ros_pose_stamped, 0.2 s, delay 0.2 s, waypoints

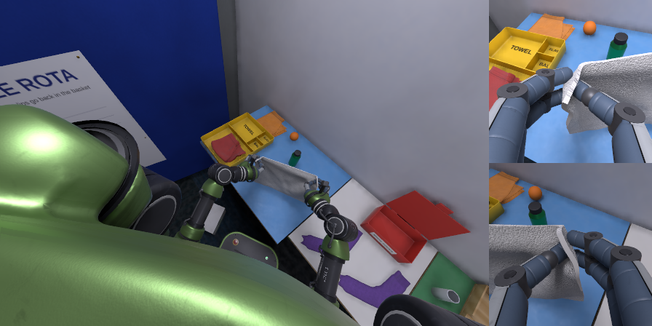R 471 -142 281, 86 -2 -51, 5 -99 11, 0, tips 0 -8 145, 12 4 147, -12 5 148. L 471 132 280, 86 -6 -51, -15 -98 -15, 0, tips 0 6 144, 12 -6 147, -12 -7 143. Base. Camera 92 28 934, 45 21 -87, 42 -91 0
right_pose: {position: {x: 0.4712, y: -0.1417, z: 0.2810}, orientation: {x: 0.867, y: 0.048, z: 0.495, w: 0.036}}
right_gripper: {position: 0.0000}
right_thumb: {thumb_x: 0.0000, thumb_y: -0.0076, thumb_z: 0.1451}
right_index: {index_x: 0.0115, index_y: 0.0044, index_z: 0.1466}
right_middle: {middle_x: -0.0115, middle_y: 0.0047, middle_z: 0.1476}
left_pose: {position: {x: 0.4706, y: 0.1321, z: 0.2804}, orientation: {x: -0.862, y: 0.105, z: -0.495, w: 0.028}}
left_gripper: {position: 0.0000}
left_thumb: {thumb_x: 0.0000, thumb_y: 0.0058, thumb_z: 0.1445}
left_index: {index_x: 0.0115, index_y: -0.0062, index_z: 0.1465}
left_middle: {middle_x: -0.0115, middle_y: -0.0073, middle_z: 0.1435}
base: {forward: 0.0000, left: 0.0000, turn_left: 0.000}

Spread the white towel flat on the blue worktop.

right_pose: {position: {x: 0.4251, y: -0.1350, z: 0.2649}, orientation: {x: 0.862, y: 0.035, z: 0.504, w: 0.038}}
right_gripper: {position: 0.0003}
right_thumb: {thumb_x: 0.0000, thumb_y: 0.0153, thumb_z: 0.1315}
right_index: {index_x: 0.0115, index_y: -0.0139, index_z: 0.1364}
right_middle: {middle_x: -0.0115, middle_y: -0.0164, middle_z: 0.1362}
left_pose: {position: {x: 0.4246, y: 0.1447, z: 0.2649}, orientation: {x: -0.870, y: 0.088, z: -0.484, w: 0.037}}
left_thumb: {thumb_x: 0.0000, thumb_y: -0.0124, thumb_z: 0.1345}
left_index: {index_x: 0.0115, index_y: 0.0128, index_z: 0.1369}
left_middle: {middle_x: -0.0115, middle_y: 0.0024, middle_z: 0.1391}
base: {forward: 0.0007, left: 0.0002, turn_left: 0.000}
